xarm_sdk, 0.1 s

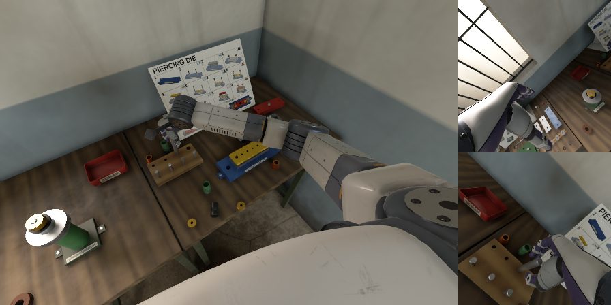R 630 -34 955, 0 0 -100, 94 35 0, 32, tips 15 23 124, 24 70 125, 6 70 126, -10 40 66, -21 39 59. L 358 514 1380, 0 0 -100, -100 0 0, 96, tips 15 12 123, 21 -106 124, 4 -106 125, -13 -107 122, -28 -104 102. Base. Head -24 53. Camera 118 -30 1514, 55 -24 -80, -41 -91 0
right.set_servo_cartesian([629.7, -34.3, 955.4, -179.9, -0.2, 110.4])
right.set_gripper_position(287)
right.move_thumb(14.7, 22.8, 124.2)
right.move_index(23.8, 70.0, 125.5)
right.move_middle(6.3, 70.4, 125.8)
right.move_ring(-9.7, 40.4, 66.2)
right.move_little(-21.5, 39.2, 59.1)
left.set_servo_cartesian([357.7, 514.2, 1379.9, 180.0, 0.0, -90.0])
left.set_gripper_position(850)
left.move_thumb(15.0, 12.0, 123.1)
left.move_index(21.1, -105.7, 124.2)
left.move_middle(4.0, -106.2, 125.3)
left.move_ring(-12.6, -106.9, 121.5)
left.move_little(-28.2, -104.4, 102.2)
base.move(0.0, 0.0, 0.0)
head.move(-24.1, 53.3)

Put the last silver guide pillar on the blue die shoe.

right.set_servo_cartesian([630.3, -33.7, 951.5, -180.0, -0.2, 110.4])
right.move_thumb(14.7, 22.9, 124.2)
right.move_index(23.6, 70.5, 125.5)
right.move_middle(6.3, 71.1, 125.7)
right.move_ring(-9.8, 40.4, 65.3)
right.move_little(-21.4, 39.3, 58.8)
left.set_servo_cartesian([357.5, 514.5, 1379.8, 180.0, 0.0, -90.0])
base.move(-0.1, 0.0, 0.0)
